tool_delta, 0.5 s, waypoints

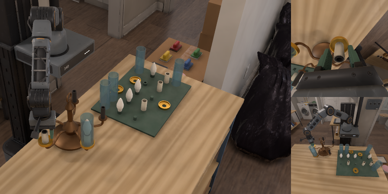R -308 1126 1068, 0 100 -1, -99 0 -12, 46. Base. Camera 1259, 6 64 76, 100 -9 0

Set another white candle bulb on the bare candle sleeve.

R487485378499499497507 B500500500
